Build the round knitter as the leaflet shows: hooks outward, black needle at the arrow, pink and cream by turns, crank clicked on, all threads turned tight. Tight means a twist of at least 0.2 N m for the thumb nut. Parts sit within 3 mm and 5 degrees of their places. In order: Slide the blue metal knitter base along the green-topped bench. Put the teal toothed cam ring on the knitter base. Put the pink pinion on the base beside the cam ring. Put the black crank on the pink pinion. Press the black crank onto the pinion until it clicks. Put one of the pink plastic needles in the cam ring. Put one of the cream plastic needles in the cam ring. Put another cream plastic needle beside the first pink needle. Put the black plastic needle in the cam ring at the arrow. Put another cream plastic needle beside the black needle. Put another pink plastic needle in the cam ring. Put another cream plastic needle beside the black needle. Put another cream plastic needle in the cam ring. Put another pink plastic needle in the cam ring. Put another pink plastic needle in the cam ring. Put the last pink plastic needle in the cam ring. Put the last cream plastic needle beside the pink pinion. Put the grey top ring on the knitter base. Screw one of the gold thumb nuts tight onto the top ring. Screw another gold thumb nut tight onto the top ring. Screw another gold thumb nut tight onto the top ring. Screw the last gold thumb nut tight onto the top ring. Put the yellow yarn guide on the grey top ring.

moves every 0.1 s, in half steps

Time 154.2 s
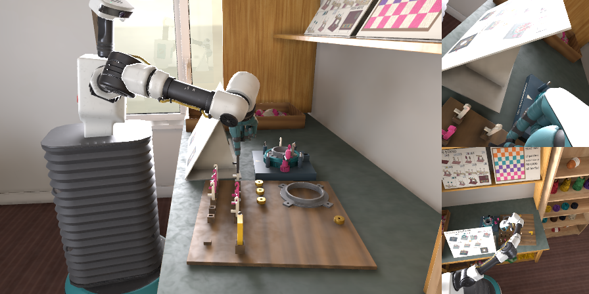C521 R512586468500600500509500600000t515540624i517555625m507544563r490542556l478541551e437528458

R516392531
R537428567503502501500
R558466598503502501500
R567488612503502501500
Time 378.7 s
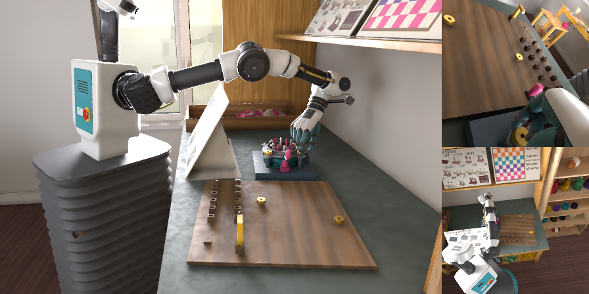C521 R571599501499600499427499432017t517527624i516575626m507544574r490540566l479539560e521523492

R472496526i499494499
R482496533i498492498
R479496515i499490498
R458496473i500489498
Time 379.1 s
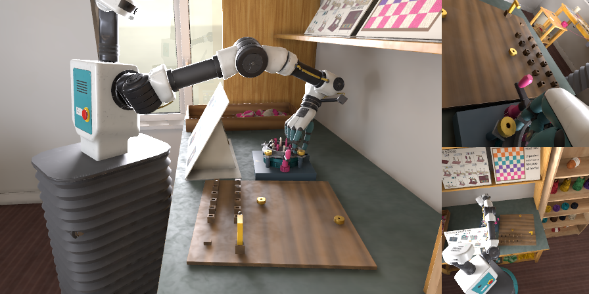C521 R568599506500600500427499432020t515524624i514575626m507544574r490540566l479539560e520520494

R449496447i501492499
R471496458i500499500
R503496478i500503501
R519498483i500504501
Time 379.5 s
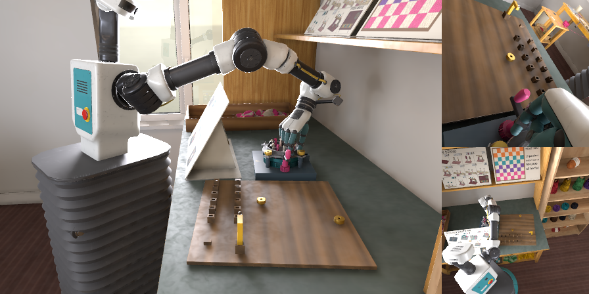C521 R562599499500600501427500432021t510518625i515567625m507544574r490540566l479539560e518516485

R520498475t506507500
R512498467t509508499
R515498481t510511499i500501500
R533496518t508515498
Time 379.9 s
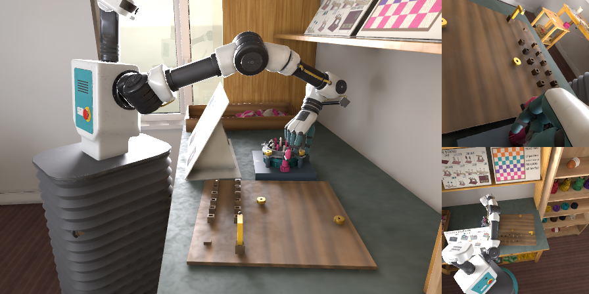C521 R566599495500600500427500432022t517519625i515569625m507544574r490540566l479539560e519518483

R545496549t503512498
R525496546t498501500
R492498527t496496501
R473496518t496495501
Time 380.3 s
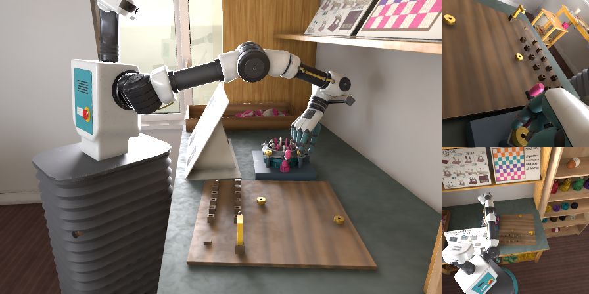C521 R571599501500600499427499432016t517527624i516574626m507544574r490540566l479539560e521523492

R470496524i498494500
R480494531t499498500i498492499
R486496525i500490499
R476496498i501489498
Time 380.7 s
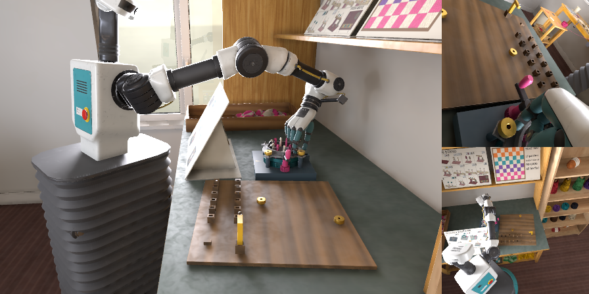C521 R568599506500600500427499432020t515524624i514575626m507544574r490540566l479539560e520521494

R466498474
R470496472i500495499
Ri500502500
Ri500504501
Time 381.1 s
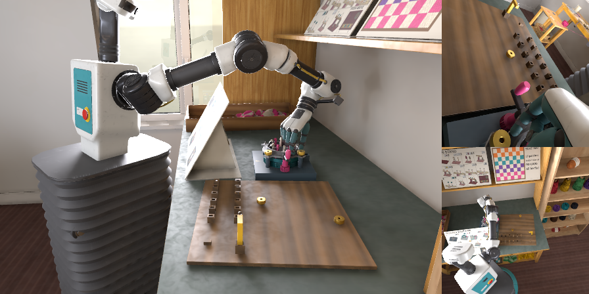C521 R563599502500600500427500432015t515524624i515565624m507544574r490540566l479539560e519517488

hold
hold
Ri500501500
R494496494
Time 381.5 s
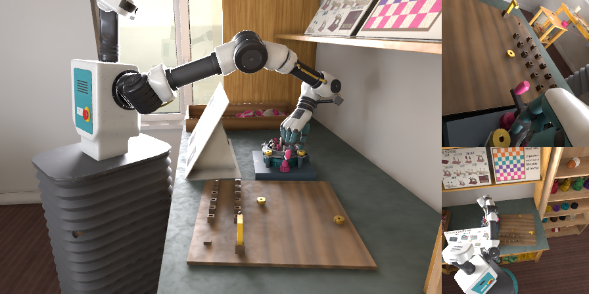C521 R563599503500600500426500432017t515524624i515569625m507544574r490540566l479539560e519517488

R483494485
R479494477
R493494480
R509496483
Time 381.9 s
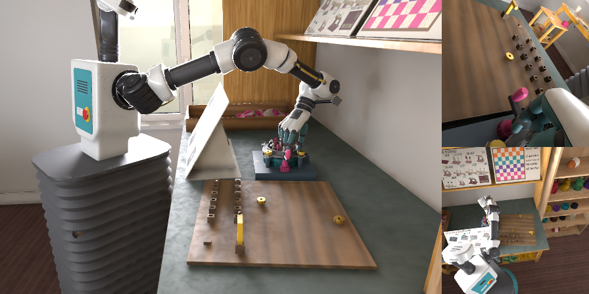C521 R561598500500600500427500432022t512519625i515569625m507544574r490540566l479539560e518515484

R521498481t503506500
R520498475t506506500
R514498469t510508500
R513498477t511511499
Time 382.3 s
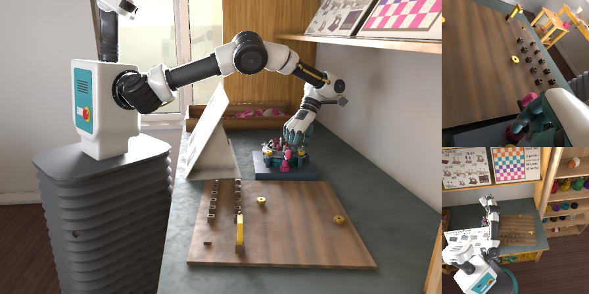C521 R565599497500600500427500432026t511515625i515569625m507544574r490540566l479539560e519517484

R531496510t509515499
R545496545t504513498
R529496548t499501500
R496498528t496496500
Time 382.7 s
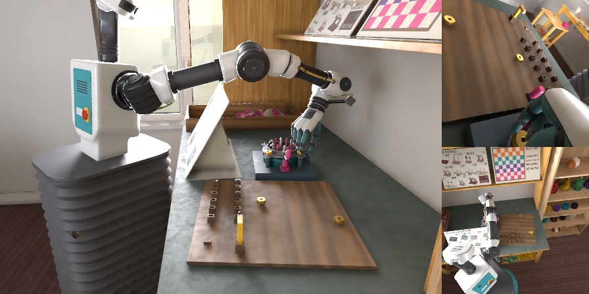C521 R572599501499600499426499432013t520529624i516572626m507544574r490540566l479539560e521524493

R475496518
R470496524t497496500
R478496532i498494499
R482496527i498490499
